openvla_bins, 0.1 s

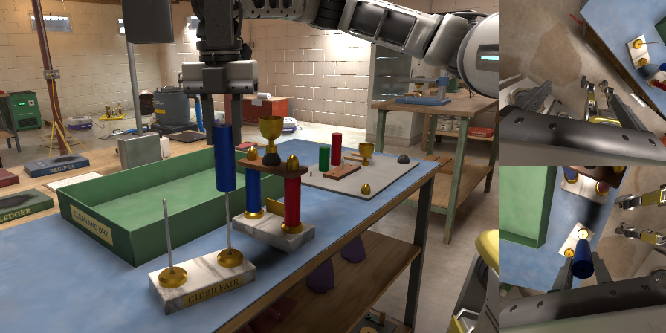R -43 -48 604, 3 95 30, 98 3 -19, 33. L -35 -87 223, 3 95 30, 19 -30 93, 110. Base. Camera 1245, -3 -95 -30

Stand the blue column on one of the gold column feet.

128 137 131 128 128 128 53 128 128 128 128 128 128 255 128 128 128
